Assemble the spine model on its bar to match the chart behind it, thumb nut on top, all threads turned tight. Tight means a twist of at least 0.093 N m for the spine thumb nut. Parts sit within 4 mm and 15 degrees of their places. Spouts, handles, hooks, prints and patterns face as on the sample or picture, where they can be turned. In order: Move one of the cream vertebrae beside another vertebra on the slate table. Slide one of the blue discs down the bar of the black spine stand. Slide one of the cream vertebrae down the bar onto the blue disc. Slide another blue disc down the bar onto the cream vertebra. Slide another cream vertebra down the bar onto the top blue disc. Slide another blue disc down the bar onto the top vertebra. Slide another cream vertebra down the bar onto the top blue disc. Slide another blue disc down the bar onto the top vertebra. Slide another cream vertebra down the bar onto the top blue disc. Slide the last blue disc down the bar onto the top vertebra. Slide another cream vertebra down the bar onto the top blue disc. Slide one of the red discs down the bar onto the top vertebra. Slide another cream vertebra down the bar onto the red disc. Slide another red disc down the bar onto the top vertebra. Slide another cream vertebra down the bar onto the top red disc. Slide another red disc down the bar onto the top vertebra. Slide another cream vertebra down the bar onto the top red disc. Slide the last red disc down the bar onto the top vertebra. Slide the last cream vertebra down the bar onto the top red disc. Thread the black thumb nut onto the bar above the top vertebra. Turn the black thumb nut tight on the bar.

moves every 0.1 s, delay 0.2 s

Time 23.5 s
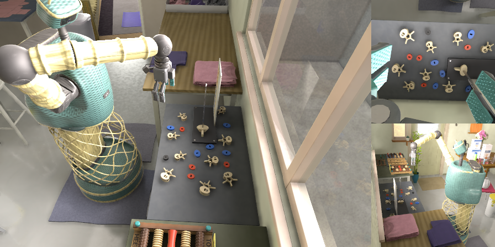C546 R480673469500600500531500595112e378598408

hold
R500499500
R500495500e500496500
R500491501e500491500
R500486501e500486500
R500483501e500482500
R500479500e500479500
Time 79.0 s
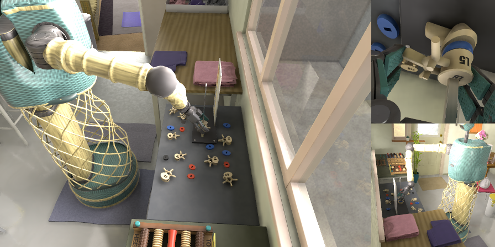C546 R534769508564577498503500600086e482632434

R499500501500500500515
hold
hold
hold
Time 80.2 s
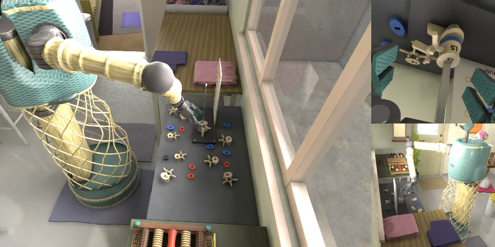C546 R523756508564577499503499600101e480625429

R491496466499501500460e484496470
R500503459499501500460
R508510455500501500483
R519516458500501500500
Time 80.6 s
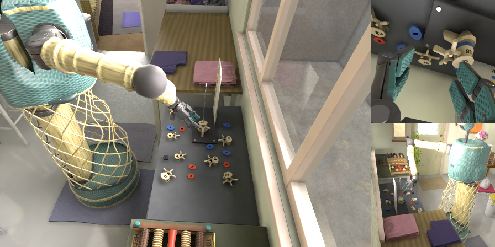C546 R518752497564577498504500600060e474621418

R527518463500502500500e491509486
R535519471500502500500e497511495
R540518478500502500500e503511504
R544517485
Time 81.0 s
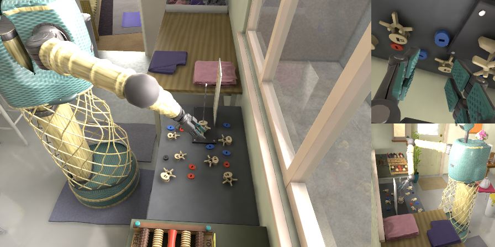C546 R527760479564577496506499600050e469622409

R545518491500501500500
R544518495500502499500
R540517498
R532513499500501500500e509513517
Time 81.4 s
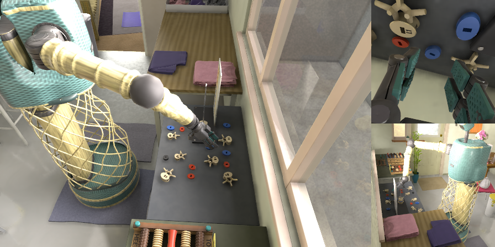C546 R547768473564577495508499600050e472626413

R522510499e506510512
R511505500
hold
hold
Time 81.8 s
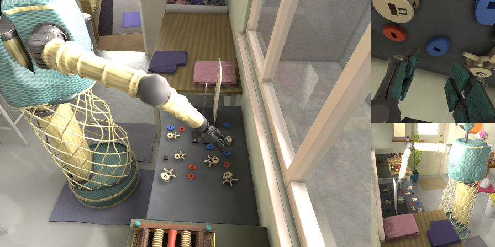C546 R559774472564577495510499600050e476632421

hold
hold
hold
R506508500
R512516500
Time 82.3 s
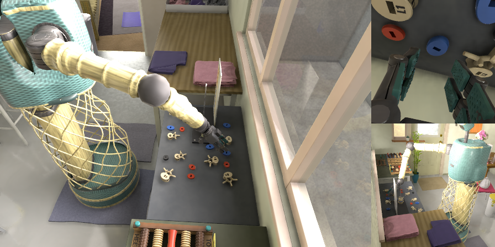C546 R559773472564577494510499600050e477632422

R516520501
R515518500
R512514499
R508510500
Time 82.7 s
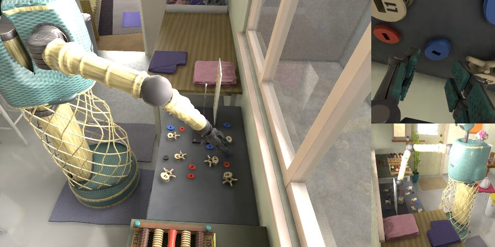C546 R563778472564577494510499600050e478637426

R505505500
hold
hold
R499499500500500500483
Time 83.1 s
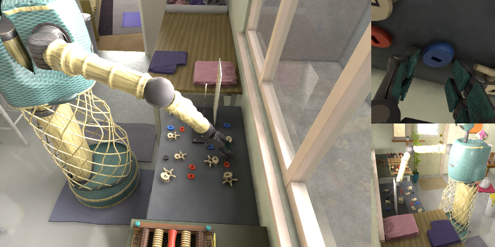C546 R568784472564577494510499600050e480641430

hold
R500500501
hold
hold
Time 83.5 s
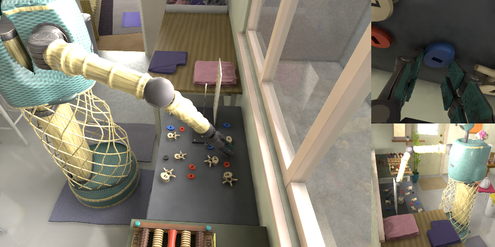C546 R568784472564577495510499600037e480641430

R500500500
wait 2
R501488500
R502475499e497480490
R503461497500499500500
R504453496500498500500
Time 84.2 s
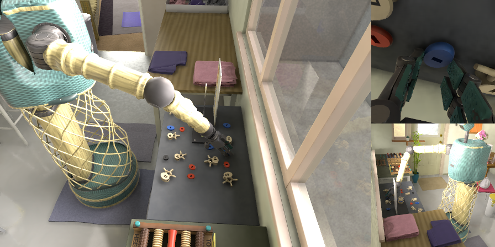C546 R568783472564577495510499600037e480640430

R505448497500497500500
R504447498500497500500e493457488
R503447500500497500500e492457490
R501447503500496500500e492455494
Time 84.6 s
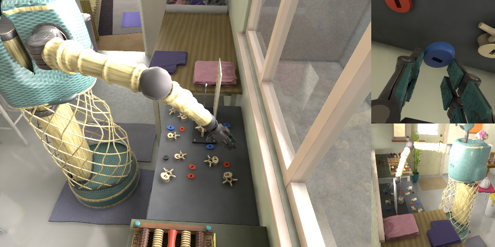C546 R570764470564577497507499600037e478625424

R498447505499496501500e491455496
R496447508499497501500
R494449511500497500500
R492449513500497500500
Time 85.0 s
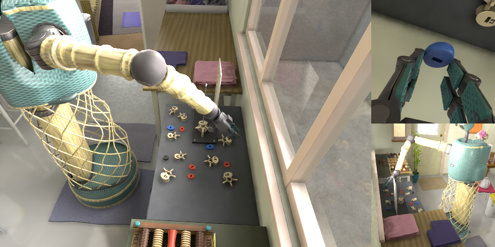C546 R570741471564577500501499600037e474606420

R489451516500497500500e488458503
R487452520500496500500e487459504
R485454522499496500500e487461506
R483455525499497501500e487461508
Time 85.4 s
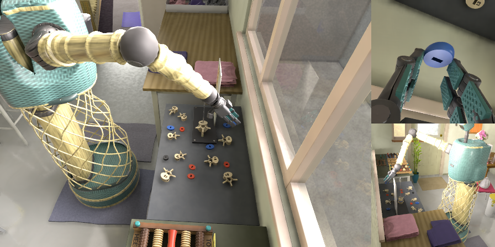C546 R567722475565576503497499600037e469588420

R481458527500497501500e487464510
R479460529500496500500e487465511
R477463531500496500500e487468511
R475466532500497500500e488470512
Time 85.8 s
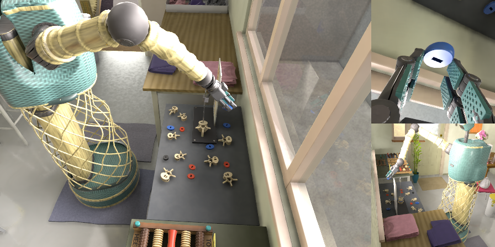C546 R559701486564577506491499600037e463572422

R473470533500497500500e489473513
R471472535500497500500e490475513
R469478534e492480513
R469484532e495485513
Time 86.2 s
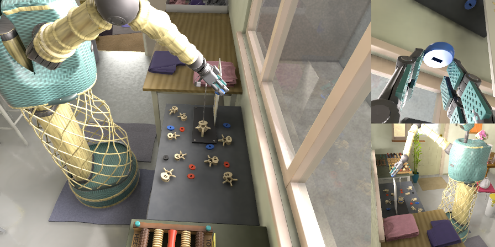C546 R548686500564576509486500599037e457559427

R474491525e498491509
R481496517e499495506
R490500509e500499503
R497500503e500500501
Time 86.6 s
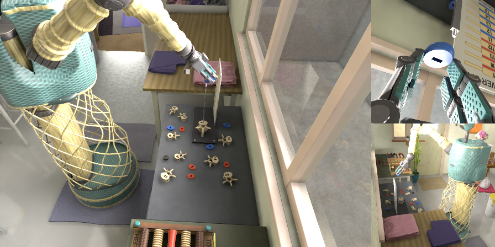C546 R535679512564576510485500599037e455552432

hold
hold
R500510501500500501500
R500518501
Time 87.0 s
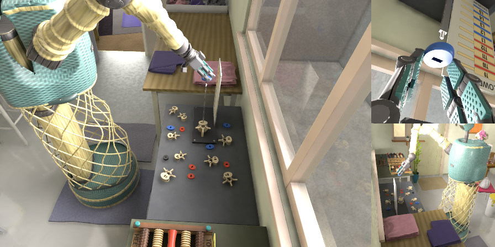C546 R533678515564576510485499599037e455551433

R500519501
R500515500
R499513500
R499513500e508514497
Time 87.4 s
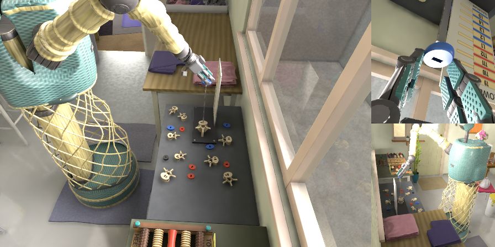C546 R533684515563577510485499599037e458555433

R500518501e510517496
R500525501e513521498
R500534501e517527500
R500540500e519533500
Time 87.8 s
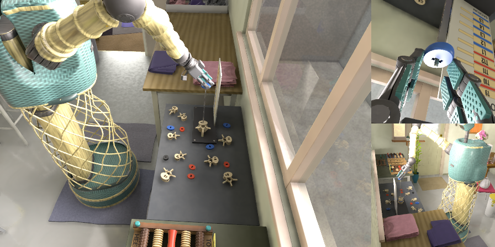C546 R533692515563577510485499599037e462561433

R499544500e519537500
R499545500e518538500
R500544500e517538501
R499543501e516538502
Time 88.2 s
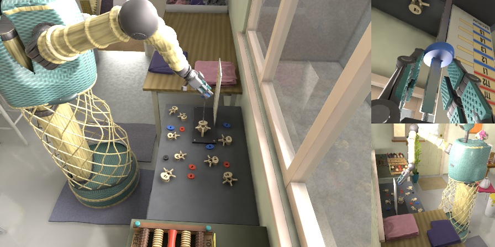C546 R533710515563577510485499599037e469574433

R499544501e515539503
R499544500e513538503
R499544500e512539505
R499544500e510538503
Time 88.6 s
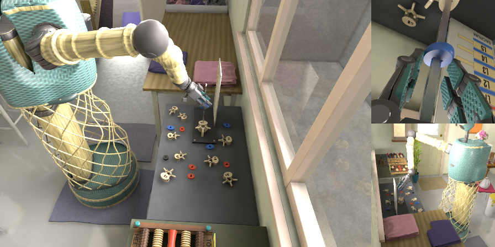C546 R533727515563577510485499599037e477591435

R500543501
R499543501
R499537501
R499529501
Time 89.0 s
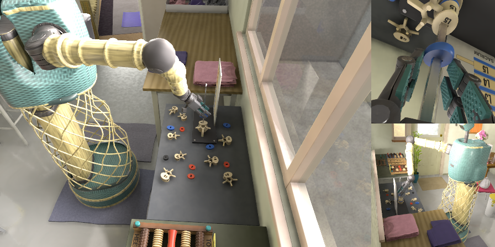C546 R533746515563577510485499599037e481607437

R499519501e502520501
R499511501
R499505500
hold
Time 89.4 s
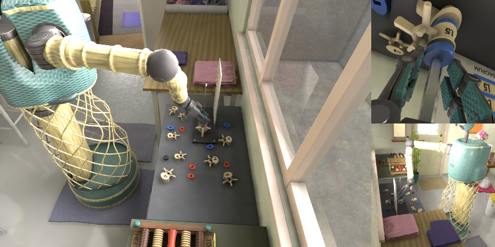C546 R533760515563577510485499599037e484618439

hold
R500501501500500500516
hold
hold
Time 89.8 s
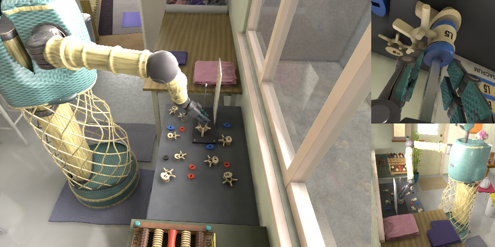C546 R533761515563577510485499599037e484620439

hold
R495494499
R487484498
R480474497
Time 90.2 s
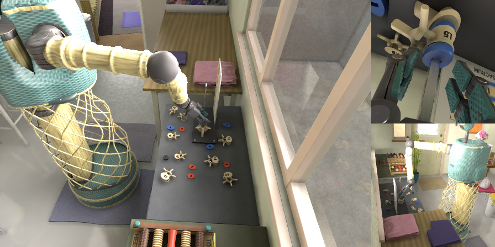C546 R533761515563577510485499599053e484620439

R474467496
R473468496e491476484
R479474497e492482487
R487484498e495488493
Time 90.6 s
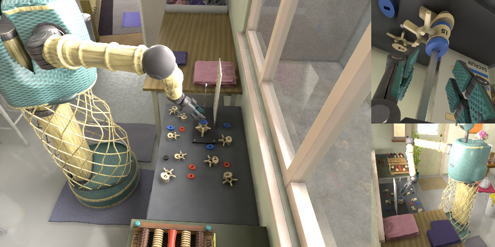C546 R524749513563577510485499599053e481612435

R495493499e497495495
Re499500498
hold
hold
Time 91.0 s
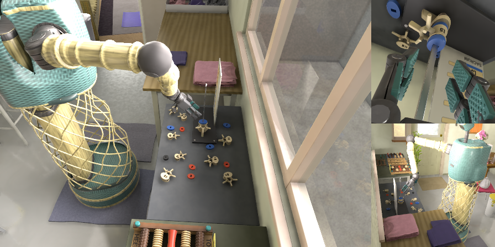C546 R519744513563577510485499599053e479607430

Re502495507
Re505486519
Re507478529
R500499502e507477533
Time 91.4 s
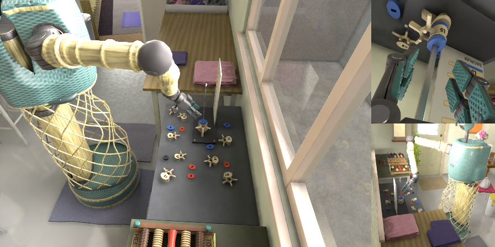C546 R519744513563577510485499599053e479606431

Re506478534
Re505479534
Re504480535
Re503482536
